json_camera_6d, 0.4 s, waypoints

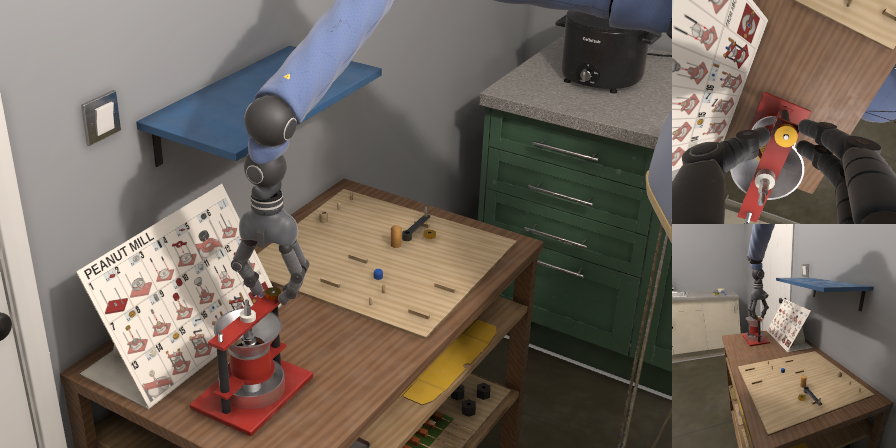R -125 123 2011, 1 86 51, 97 11 -21, 35, tips 0 -30 176, 15 28 178, -15 28 178. Base. Camera 2129, -1 -86 -51
{"arm": {"position": [-0.125, 0.123, 2.011], "rotation": [0.241, -0.493, 0.836, 0.971, 0.112, -0.213], "gripper": 0.035, "thumb": [0.000, -0.030, 0.176], "index": [0.015, 0.028, 0.178], "middle": [-0.015, 0.028, 0.178]}, "base": [0.000, 0.000, 0.000]}

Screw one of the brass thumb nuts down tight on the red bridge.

{"arm": {"position": [-0.124, 0.125, 2.011], "rotation": [0.178, -0.497, 0.849, 0.984, 0.079, -0.160], "gripper": 0.035, "thumb": [0.000, -0.031, 0.176], "index": [0.015, 0.027, 0.178], "middle": [-0.015, 0.028, 0.178]}, "base": [0.000, 0.000, 0.000]}
